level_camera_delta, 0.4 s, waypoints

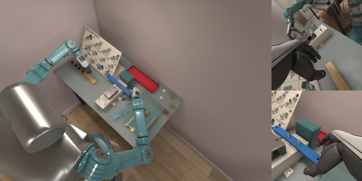R 24 1024 479, -43 87 27, 41 -8 91, 50, tips 16 4 125, 16 93 125, 6 43 74. L -311 984 644, 0 100 0, -75 0 66, 34, tips 15 -22 124, 24 -72 125, 6 -72 125. Base. Camera 1120, 6 90 44, 100 -7 0

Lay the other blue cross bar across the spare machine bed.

R555509436489456470499t499500500i499497500m500500499 L500500500500500500501t500500500i500500499m500500500 B500500500
